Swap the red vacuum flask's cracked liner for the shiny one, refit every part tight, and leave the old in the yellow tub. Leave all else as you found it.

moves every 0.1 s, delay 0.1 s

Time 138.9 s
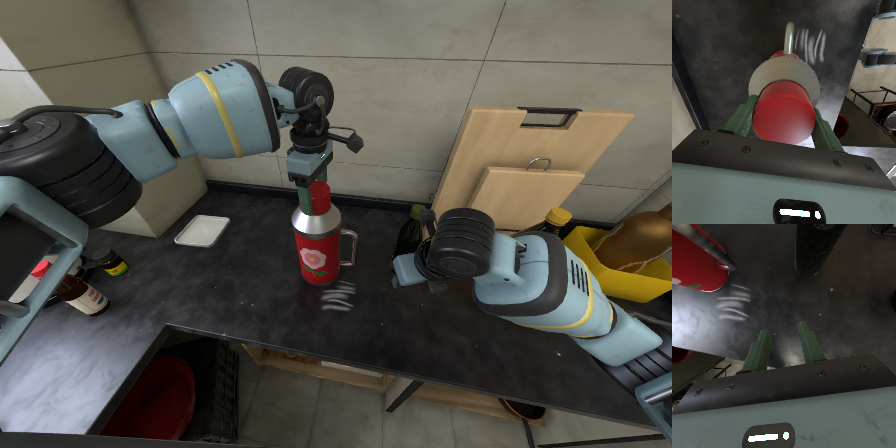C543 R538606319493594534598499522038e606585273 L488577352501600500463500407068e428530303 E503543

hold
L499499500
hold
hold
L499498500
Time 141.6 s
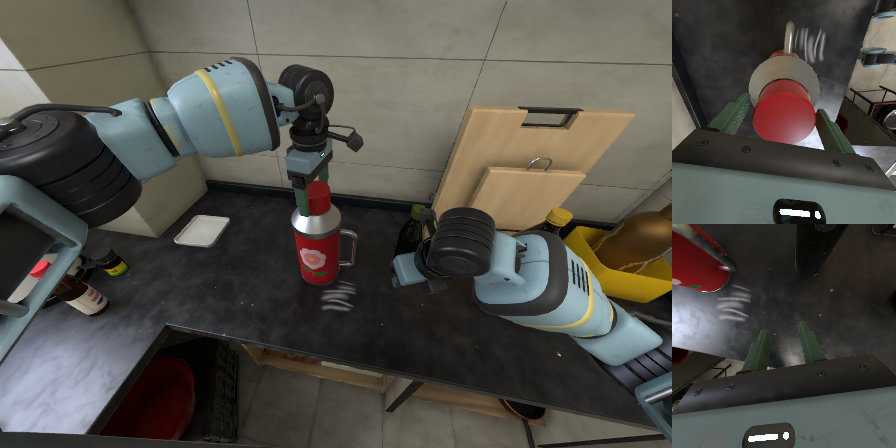C543 R538605319493594534598499522038e606585273 L487576352500600500463500407089e428529303 E503543

L500479499
L499478497
L497478492
L493478483
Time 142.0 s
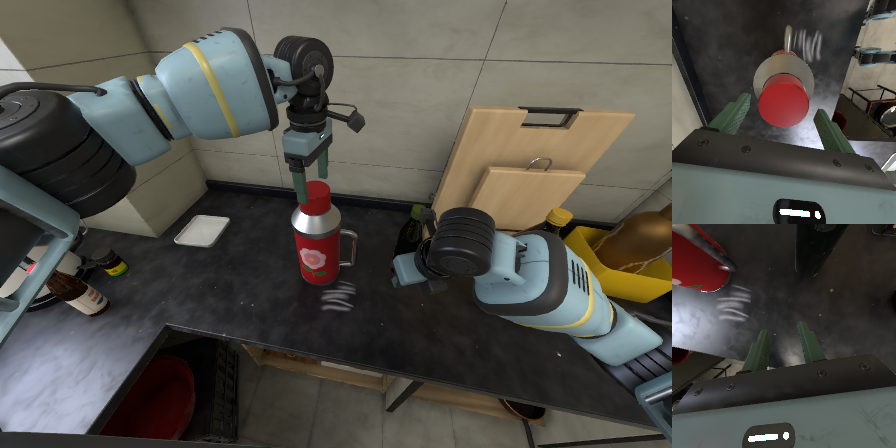C543 R538605319493594534598499522038e606585273 L487566351500600500463500407089e428524302 E503543

L489478474
L486479468
L486479465
L488482469
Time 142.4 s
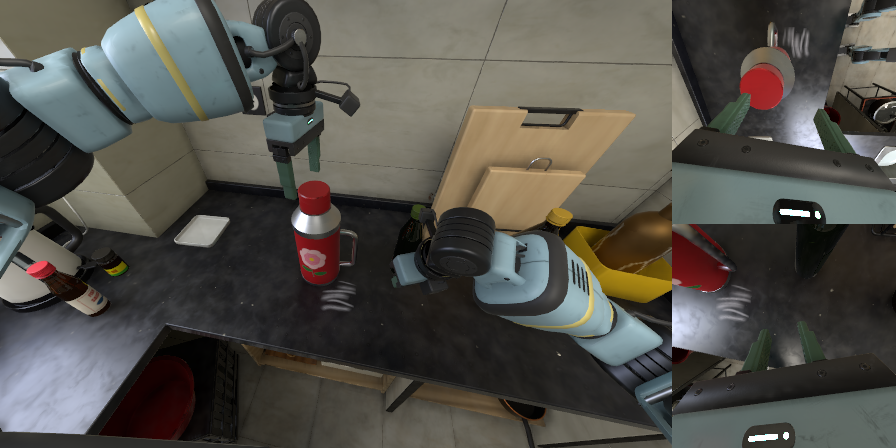C543 R538605319493594534598499522038e606585273 L483557342500600500463501407089e420520300 E503543

L491487476
L495494487
hold
hold
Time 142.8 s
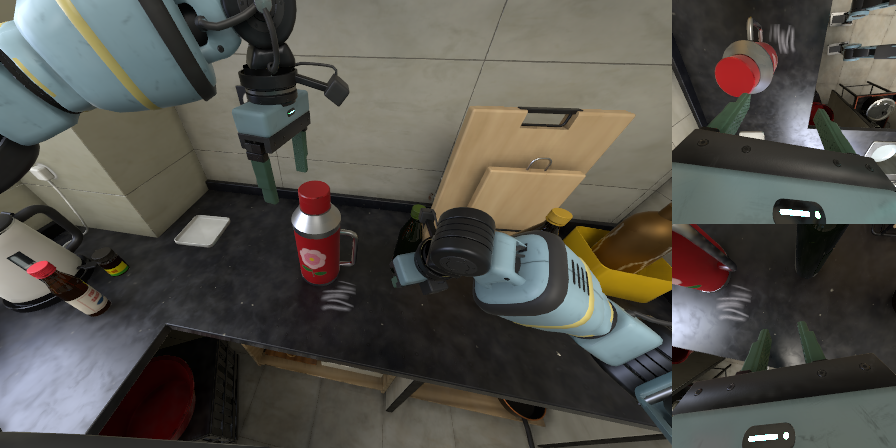C543 R538605319493594534598499522038e606585273 L479552331500600501463501407089e412517297 E503543

hold
hold
hold
hold
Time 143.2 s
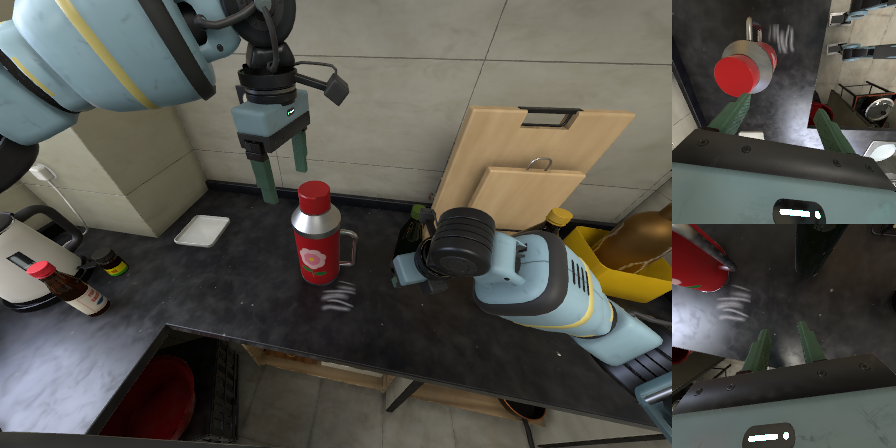C543 R538605319493594534598499522038e606585273 L479552331500600500463500407089e413517297 E503543

hold
hold
hold
hold
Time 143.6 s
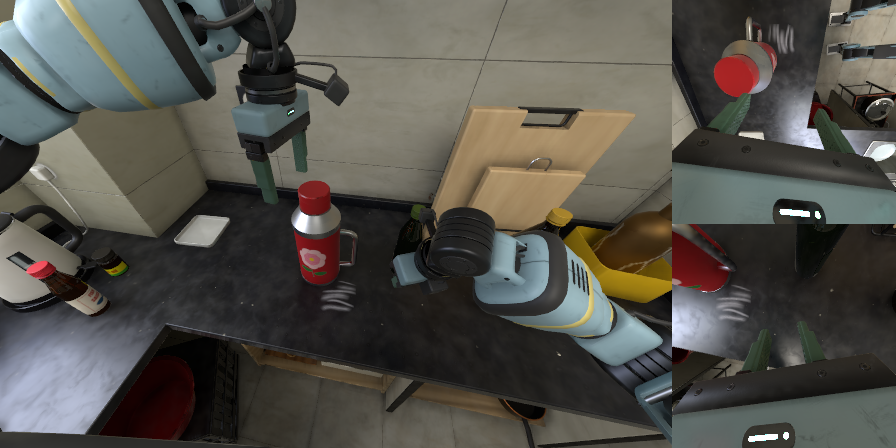C543 R538605319493594534598499522038e606585273 L479552331500600500463500407089e413517297 E503543

hold
hold
hold
hold
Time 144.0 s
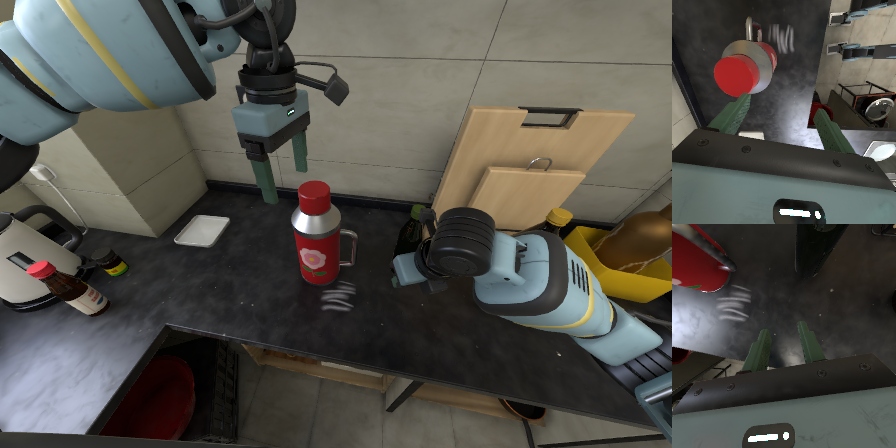C543 R538605319493594534598499522038e606585273 L479552331500600500463500407089e413517297 E503543

done
